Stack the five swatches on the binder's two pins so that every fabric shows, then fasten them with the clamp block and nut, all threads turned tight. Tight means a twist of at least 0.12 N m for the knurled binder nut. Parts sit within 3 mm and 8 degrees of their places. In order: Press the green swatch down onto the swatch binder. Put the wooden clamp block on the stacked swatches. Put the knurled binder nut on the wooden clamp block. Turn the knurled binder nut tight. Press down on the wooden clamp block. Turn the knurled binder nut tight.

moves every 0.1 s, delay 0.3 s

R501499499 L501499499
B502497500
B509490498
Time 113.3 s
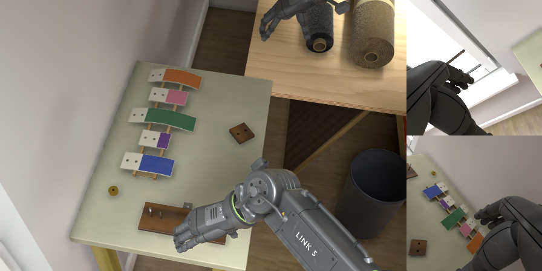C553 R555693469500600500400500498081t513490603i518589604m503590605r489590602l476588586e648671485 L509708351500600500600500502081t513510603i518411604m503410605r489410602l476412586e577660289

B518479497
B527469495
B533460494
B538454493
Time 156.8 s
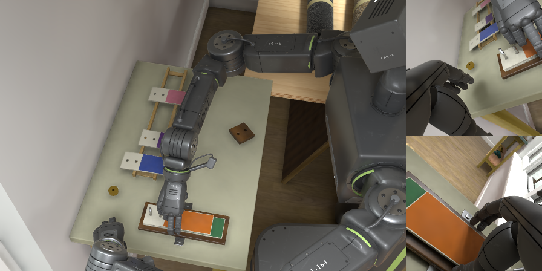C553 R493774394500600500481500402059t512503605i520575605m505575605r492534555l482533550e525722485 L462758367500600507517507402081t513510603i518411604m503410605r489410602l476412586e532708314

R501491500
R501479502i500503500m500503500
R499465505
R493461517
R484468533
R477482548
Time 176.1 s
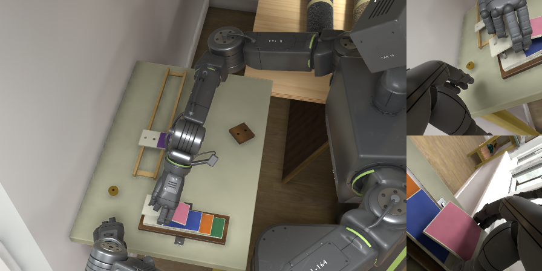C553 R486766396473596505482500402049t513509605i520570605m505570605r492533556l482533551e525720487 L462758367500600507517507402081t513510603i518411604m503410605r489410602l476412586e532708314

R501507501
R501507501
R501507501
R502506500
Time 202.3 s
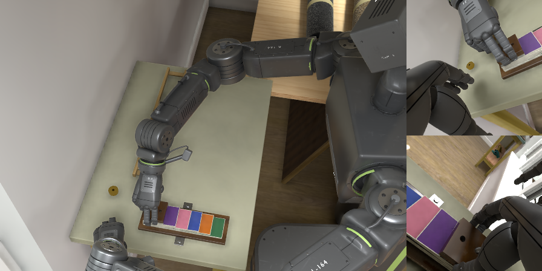C553 R479769396500600500482500402048t512507605i520568605m505568605r491535547l482535543e524724480 L462758367500600507517507402081t513510603i518411604m503410605r489410602l476412586e532708314

hold
hold
hold
R501500501
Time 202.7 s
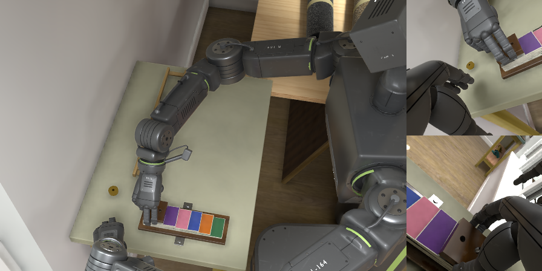C553 R479768396500600500482500402048t512507605i520568605m505568605r491535547l482535543e524723480 L462758367500600507517507402081t513510603i518411604m503410605r489410602l476412586e532708314

R502502501
R502503501
R502504501
R501504501
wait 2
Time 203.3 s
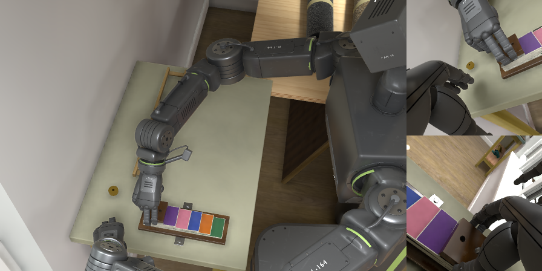C553 R479769396500600500483500402048t512507605i520568605m505568605r491535547l482535543e524724480 L462758367500600507517507402081t513510603i518411604m503410605r489410602l476412586e532708314

hold
Rt501516499i500492500m500492499r500501500
Rt500503500i500499500m500499500r500501500
Rt500499500i500501500m500501500r500499500
Rt500499500i500501500m500501500r500499500
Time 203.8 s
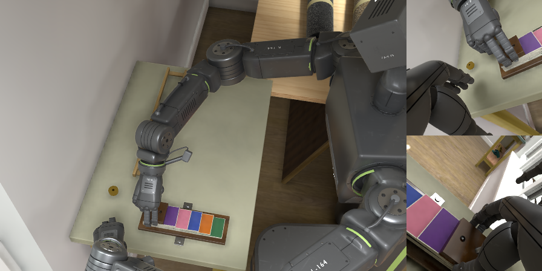C553 R479770396500600500482500402050t512506605i520569605m505569605r491536547l482535543e524724480 L462758367500600507517507402081t513510603i518411604m503410605r489410602l476412586e532708314

Rt500498500i500502500m500502500
Rt500498500i500502500m500502500
Rt500496500i500506500m500507500r500500501l500499502
Rt500497500m500505500r500499503
Rt500499500r500499506l501498505
Rt500501500l500499503
R501497501t500498500i500503500m500504500l500500503
R501491501r500500502l500500501
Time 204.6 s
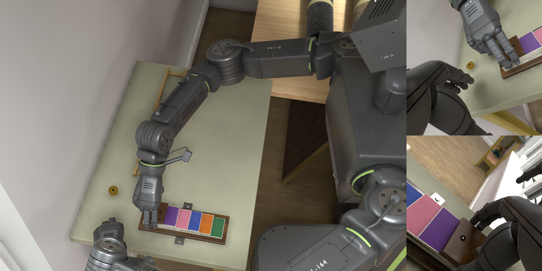C553 R479770396500600500482500402061t512501605i520575605m505575605r492534549l482534545e524724480 L462758367500600507517507402081t513510603i518411604m503410605r489410602l476412586e532708314

R500483502t500504500i500495500m500495500r500500503l501499503
R496475504500502500500t500511500i500488500m500488500r500500502l501499502
R490473509500505500500
R481478514500512500500t500510500i500495500m500495500
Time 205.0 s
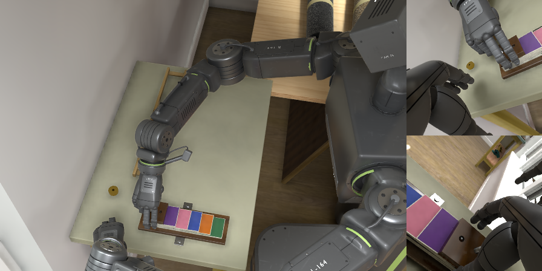C553 R479769396500600500482500402066t512500605i520578605m505579605r492534554l482534548e524724480 L462758367500600507517507402081t513510603i518411604m503410605r489410602l476412586e532708314

R474488519500518500500t500503500i500496500m500496500
R468498523500522500500t500503500
R465504526500524501500i500498500
R463507527500524501500t501509499i499495500m500495499r500500499l500500499e500497502
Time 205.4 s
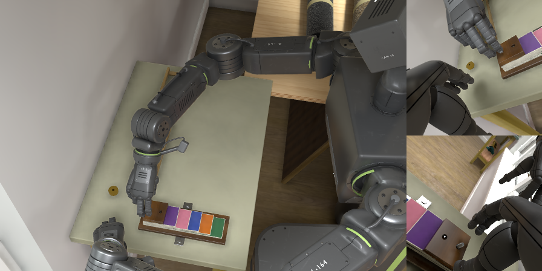C553 R475761399500600500475500403043t512512605i520567605m505567606r492534555l482533550e523720481 L462758367500600507517507402081t513510603i518411604m503410605r489410602l476412586e532708314

R463507528500524501500t501500500i500499500m500499500r500501500l500500501e499496500
R462507528500524501500t500499500r500500501l500500501
R466507526500523501500t500497500i500502500m500502500r500500501
R472506521500518501500
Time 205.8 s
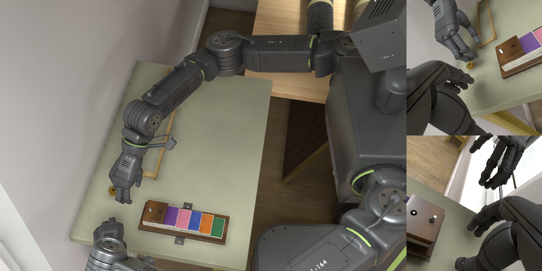C553 R464763407500600500451500413034t513517604i520563605m505563605r492534555l482533550e524719483 L462758367500600507517507402081t513510603i518411604m503410605r489410602l476412586e532708314

R481504515500513501500l500500499
R490501508
R496500504
R500499501500501500500
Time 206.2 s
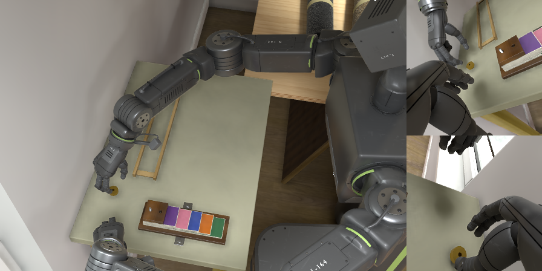C553 R453765414500600500432500427037t513514604i520564605m505564605r492534556l482533551e523718482 L462758367500600507517507402081t513510603i518411604m503410605r489410602l476412586e532708314

hold
hold
hold
hold
hold
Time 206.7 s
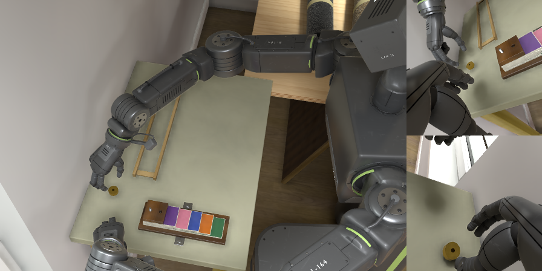C553 R450765415500600500429500430037t513514604i520564605m505564605r492534556l482533550e523718481 L462758367500600507517507402081t513510603i518411604m503410605r489410602l476412586e532708314

R502500500
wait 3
R501503501t500501500i500499500m500499500
R501509501t500504500i500497500m500498500r500500499
R501516501t500501500i500499500m500499500
R501522501500501500500
R501522501
R501519501
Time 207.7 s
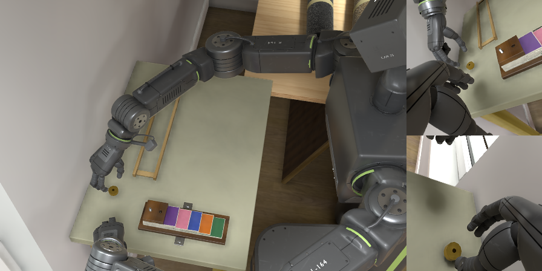C553 R451766415500600500429500430035t513515604i520563605m505563605r492534556l482533550e523719481 L462758367500600507517507402081t513510603i518411604m503410605r489410602l476412586e532708314

R502515501
R502511501
R501507501
hold
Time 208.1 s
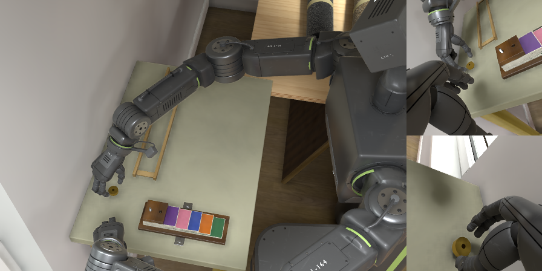C553 R450773415500600500428500430035t513516604i520563605m505563605r492534555l482533550e524722480 L462758367500600507517507402081t513510603i518411604m503410605r489410602l476412586e532708314

hold
R502499500t500502500i500497500m500498500
Rt500504500i500495500m500495500
Rt500504500i500495500
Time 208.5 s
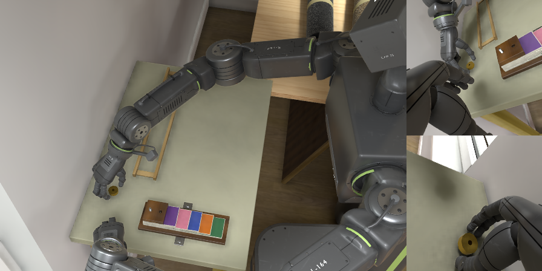C553 R450776415500600500428500430035t513516604i520563605m505563605r492534555l482533550e524724479 L462758367500600507517507402081t513510603i518411604m503410605r489410602l476412586e532708314

Rt500504500i500494500m500495500
Rt500504500i500494500m500495500
Rt500504500i500494500m500495500
Rt500504500i500494500m500495500
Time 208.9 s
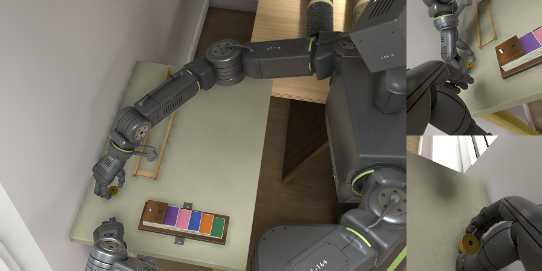C553 R451776415500600500428500430027t513519604i520558606m505559605r492534555l482533550e524724479 L462758367500600507517507402081t513510603i518411604m503410605r489410602l476412586e532708314

Rt500499500i500499500m500495500
Rt500505499i500497499m500499499
Rt501510497i499496498m500498498r500500498l500500499
R501499501t501513497i499495498m500498498l501500498
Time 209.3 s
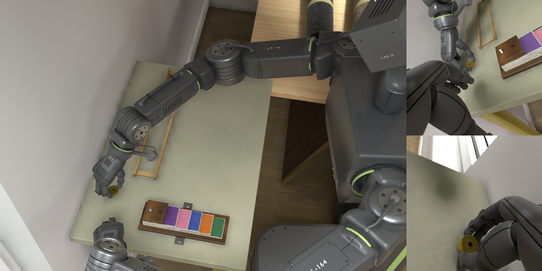C553 R451776415500600500428500430021t513520605i520553606m505554606r492534555l482533550e524724479 L462758367500600507517507402081t513510603i518411604m503410605r489410602l476412586e532708314

R501493501m500496498r500500497
R502485500i499494499m499495499l501501498
R503470500r500500498l501500498
R505458498500499500500i499493498r500500498e497479506
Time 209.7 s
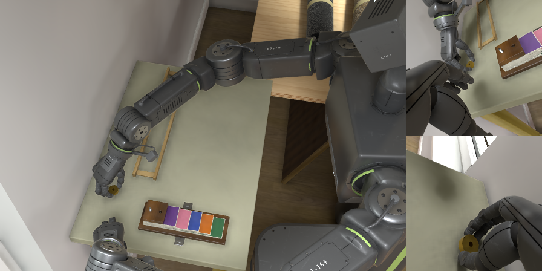C553 R450776415500600500428500430019t513522604i520553605m506554605r492534553l482533548e524724479 L462758367500600507517507402081t513510603i518411604m503410605r489410602l476412586e532708314

R510456495500496500500m500495498r500500498l500500498e496477506
R517462489500491500500
R526474483500485500500t501512497m500495498r500500498l500500498
R533484477500480500500r500500498l500501498
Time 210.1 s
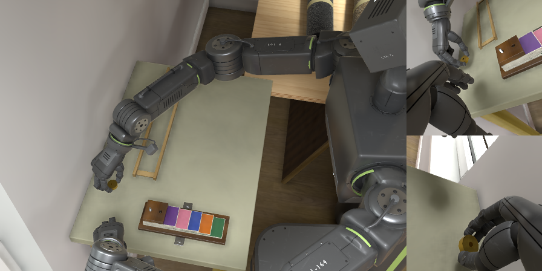C553 R451767415500600500429500430019t513522604i520552606m505554605r492534551l483533546e523721481 L462758367500600507517507402081t513510603i518411604m503410605r489410602l476412586e532708314

R538492474500477500500m500495498r500501498
R541497472500476500500
R543501471500476499500
R542503471499477499500
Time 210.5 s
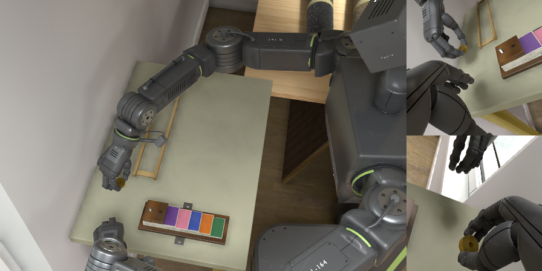C553 R459759409500600500441500419018t513522604i520552605m505554605r492534549l482534544e523716483 L462758367500600507517507402081t513510603i518411604m503410605r489410602l476412586e532708314

R534507477499481499500r500501499l500501499
R524508484499486500500
R513507492
R506504497
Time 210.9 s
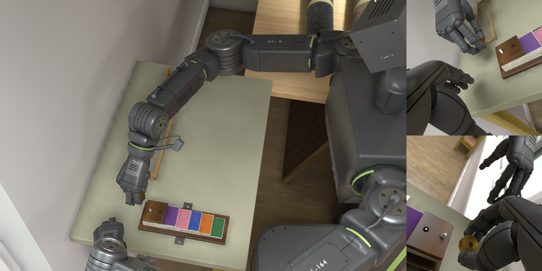C553 R472759400500600500464500407018t513522604i520552605m505554605r492534548l482534543e523718482 L462758367500600507517507402081t513510603i518411604m503410605r489410602l476412586e532708314

hold
hold
hold
hold
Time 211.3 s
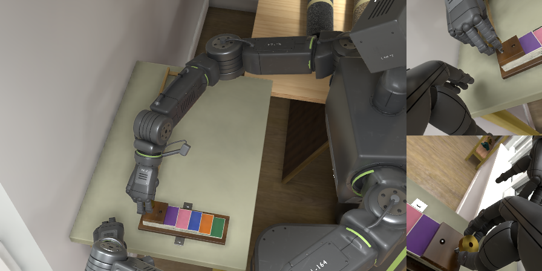C553 R476762397500600500473500404018t513522604i520552605m505554605r492535547l482535543e523720481 L462758367500600507517507402081t513510603i518411604m503410605r489410602l476412586e532708314

R502501501
R502502501
R502504501
R502505501
R502505501
R501505501
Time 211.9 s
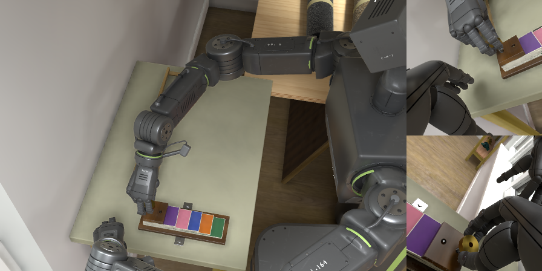C553 R476762397500600500473500404018t513522604i520552605m505554605r492535547l482535543e523721481 L462758367500600507517507402081t513510603i518411604m503410605r489410602l476412586e532708314

R501505501
R501505501500502500500
R501503501500513500500e500496504
R501501501500527500500
